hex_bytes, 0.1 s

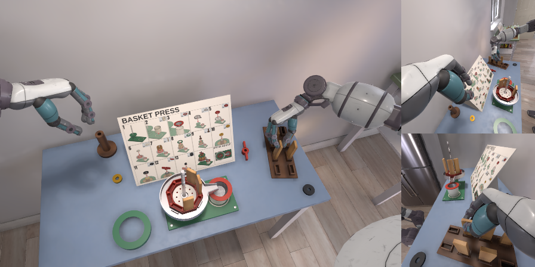R 341 906 568, 1 82 -57, -100 0 -1, 5, tips 22 44 152, 30 70 154, 6 70 154. L -288 555 400, 33 94 -11, -52 8 -85, 16, tips 22 -40 153, 30 -76 155, 6 -76 154. Base. Camera 1018, 2 83 56, 100 -3 0

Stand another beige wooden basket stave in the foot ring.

800800800800800800FFF8008008008008008007F77F07FC800800800800800800DC1800800800800800800800800800800800800
